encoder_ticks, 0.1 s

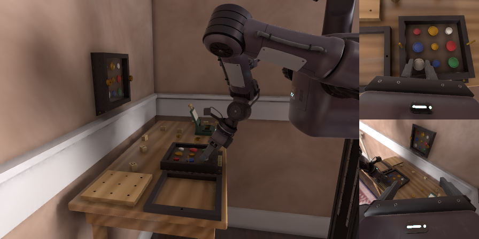R joints 120 137 -73 135 -63 40 -116, 334 -381 350, 80 48 -36, 59 -74 31, 110. L joints 109 2 -118 118 -66 -27 16, 418 -30 45, 54 -8 -84, -15 -99 0, 30. Torso joints 608. Base. Camera 368 771 383, 17 -95 -25, -98 -17 0
3416,3608,1220,3588,1334,2508,729,110,3286,2068,709,3388,1293,1737,2232,30,608,0,0,2048

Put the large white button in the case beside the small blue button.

3416,3608,1220,3588,1334,2508,729,110,3283,2067,708,3386,1294,1735,2231,1,608,0,0,2048
